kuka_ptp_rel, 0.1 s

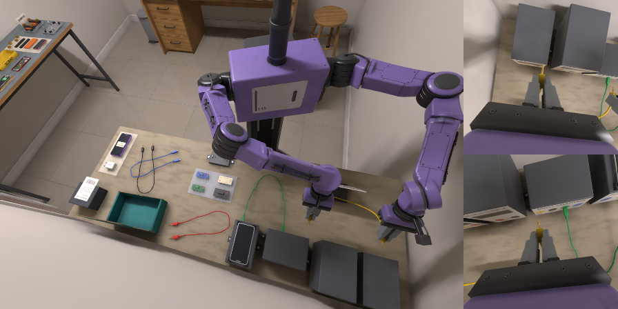R joints 106 -5 62 79 63 83 82, 536 69 996, 39 -15 -91, -35 -94 0, 12. L joints 109 53 65 89 78 65 -3, 635 273 1056, 39 -15 -91, -36 -93 0, 12. Torso joints 831. Base. Camera 670 -158 1851, -45 -5 -89, 9 99 -10

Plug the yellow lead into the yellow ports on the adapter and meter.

R: PTP_REL {A1 -0.02, A2 -0.31, A3 0.06, A4 -0.22, A5 0.02, A6 0.12, A7 0.02}
R: GRIP(0.0)
L: PTP_REL {A1 0.16, A2 0.51, A3 -0.12, A4 0.47, A5 -0.25, A6 -0.05, A7 0.36}
L: GRIP(0.0)
SET_base({forward -0.7, left 0.0, turn_left -0.07})
